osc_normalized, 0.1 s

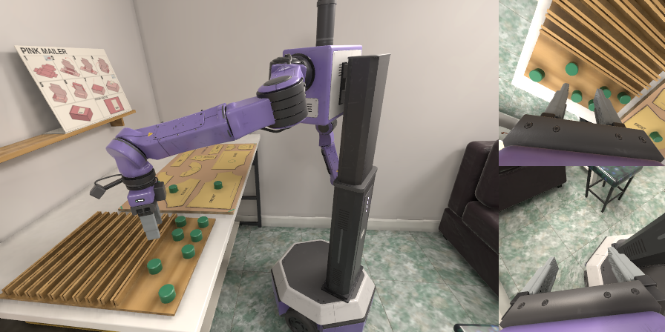R -79 -293 466, -65 14 -75, -1 98 19, 94. L 177 710 918, 0 -1 -100, 79 -61 0, 48. Base. Camera -329 927 1286, 58 -70 -41, -79 -62 -7

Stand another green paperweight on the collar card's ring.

[0.000, 0.000, 0.000, 0.000, 0.000, 0.000, -1.00, -0.015, 0.026, -0.089, 0.000, 0.000, 0.000, -0.02, 0.000, 0.000, 0.000]
